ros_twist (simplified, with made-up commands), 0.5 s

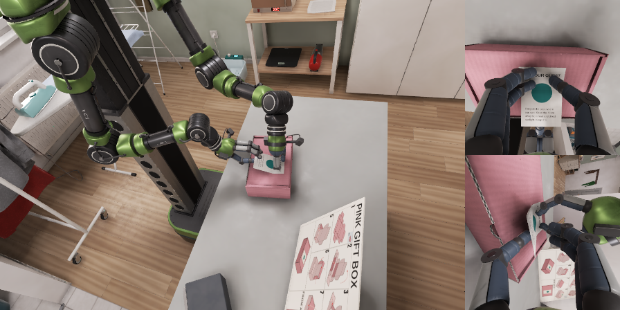R 464 -114 1002, 90 14 -41, 41 6 91, 26, tips 0 -25 146, 12 18 147, -12 18 147. L 542 -104 972, 1 0 -100, 10 -100 0, 19, tips 0 19 145, 12 -17 146, -12 -18 146. Base. Camera 710 -647 1769, -34 53 -78, 93 31 -19

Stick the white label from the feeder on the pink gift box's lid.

right_twist: {linear: {x: -0.008, y: 0.000, z: 0.000}, angular: {x: 0.00, y: 0.00, z: 0.00}}
right_gripper: {position: 0.019}
right_thumb: {thumb_x: 0.000, thumb_y: 0.009, thumb_z: -0.001}
right_index: {index_x: 0.000, index_y: 0.000, index_z: 0.000}
right_middle: {middle_x: 0.000, middle_y: 0.000, middle_z: 0.000}
left_twist: {linear: {x: 0.001, y: 0.000, z: 0.000}, angular: {x: 0.00, y: 0.00, z: 0.00}}
left_gripper: {position: 0.023}
left_thumb: {thumb_x: 0.000, thumb_y: 0.000, thumb_z: 0.000}
left_index: {index_x: 0.000, index_y: -0.002, index_z: 0.003}
left_middle: {middle_x: 0.000, middle_y: 0.000, middle_z: 0.000}
cmd_vel: {linear: {x: 0.000, y: 0.000}, angular: {z: 0.000}}
